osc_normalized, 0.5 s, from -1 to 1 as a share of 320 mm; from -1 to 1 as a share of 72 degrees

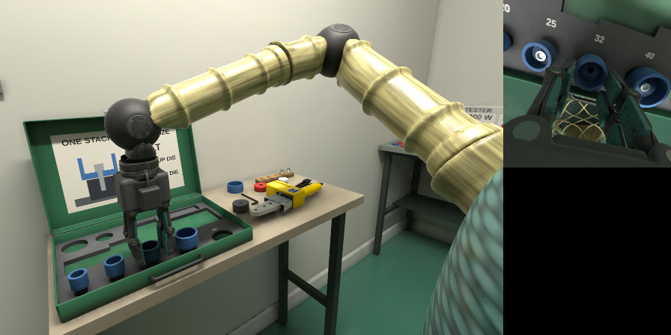R 626 -10 862, 0 1 -100, -25 -97 -1, 39. Base. Camera 202 214 1142, 59 -76 -28, -79 -61 -2

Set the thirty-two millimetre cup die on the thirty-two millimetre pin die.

[-0.001, 0.000, -0.011, 0.000, 0.000, 0.000, 0.13, 0.000, 0.000, 0.000]
